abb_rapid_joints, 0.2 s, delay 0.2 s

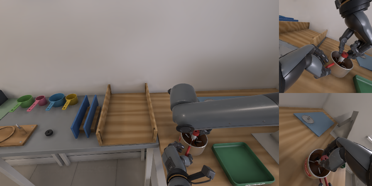R joints 99 64 -99 129 81 -101 157, 492 -184 91, 1 0 -100, 26 -96 0, 17, tips 18 28 124, 25 61 125, 6 62 124, -14 43 56. L joints 21 11 -77 114 -39 -92 140, 420 -134 47, 54 -61 -57, -75 -66 0, 21, tips 17 -27 124, 25 -64 125, 6 -64 124, -13 -40 66. Torso joints 588. Base. Camera 138 9 519, 81 8 -59, 10 -99 0
T_ROB_R: MoveAbsJ [98.8,64.4,-98.8,129.3,80.8,-101.5,157.2], vmax, fine, tool0;
T_ROB_R: g_MoveTo 16.5;
T_ROB_R: Set_thumb [18.1,28.4,123.5];
T_ROB_R: Set_index [24.7,60.8,124.8];
T_ROB_R: Set_middle [5.6,62.0,124.0];
T_ROB_R: Set_ring [-13.6,42.9,56.5];
T_ROB_L: MoveAbsJ [20.8,10.6,-76.6,114.4,-39.1,-91.8,139.5], vmax, fine, tool0;
T_ROB_L: g_MoveTo 20.8;
T_ROB_L: Set_thumb [17.1,-26.7,124.0];
T_ROB_L: Set_index [25.1,-64.1,124.6];
T_ROB_L: Set_middle [5.6,-63.8,124.5];
T_ROB_L: Set_ring [-13.1,-40.4,66.5];
Set_torso [587.7];
Set_base [0.0,0.0,0.0];

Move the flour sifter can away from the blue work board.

T_ROB_R: MoveAbsJ [98.1,74.0,-103.3,139.3,61.1,-89.8,133.1], vmax, fine, tool0;
T_ROB_R: g_MoveTo 1.5;
T_ROB_R: Set_thumb [22.4,66.9,105.8];
T_ROB_R: Set_index [22.8,39.1,115.1];
T_ROB_R: Set_middle [5.6,43.6,114.8];
T_ROB_R: Set_ring [-13.5,43.0,56.5];
T_ROB_L: MoveAbsJ [20.7,10.8,-76.7,114.5,-39.2,-91.6,139.7], vmax, fine, tool0;
T_ROB_L: g_MoveTo 16.1;
T_ROB_L: Set_thumb [16.9,-31.7,122.8];
T_ROB_L: Set_index [24.8,-63.9,124.5];
T_ROB_L: Set_middle [5.6,-64.0,124.5];
T_ROB_L: Set_ring [-13.2,-40.4,66.9];
Set_torso [588.8];
